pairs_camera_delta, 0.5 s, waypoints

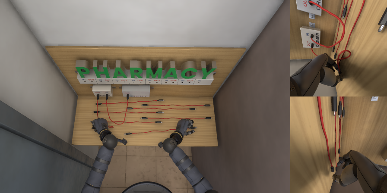R 263 173 1293, 81 12 57, -9 -94 33, 17, tips 15 24 125, 16 69 125, 6 44 74, -10 40 66, -21 39 59. L -276 178 1302, -63 26 73, -4 93 -36, 1, tips 15 -35 124, 16 -58 125, 6 -44 74, -10 -40 66, -22 -39 59. Base. Camera 1287, 0 -39 -92

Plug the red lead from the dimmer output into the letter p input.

R: thumb thumb_x=+0 thumb_y=+0 thumb_z=+0 index index_x=+0 index_y=+1 index_z=+0 middle middle_x=+0 middle_y=+0 middle_z=+0 ring ring_x=+0 ring_y=+0 ring_z=-1 little little_x=+0 little_y=+0 little_z=+0 | L: position x=+0 y=-3 z=-9 grip=-1 thumb thumb_x=+2 thumb_y=-19 thumb_z=-6 index index_x=+3 index_y=+19 index_z=-6 middle middle_x=+1 middle_y=+0 middle_z=-5 ring ring_x=+0 ring_y=+0 ring_z=-6 little little_x=+1 little_y=-1 little_z=-4 | base forward=+0 left=+0 turn_left=+0.0
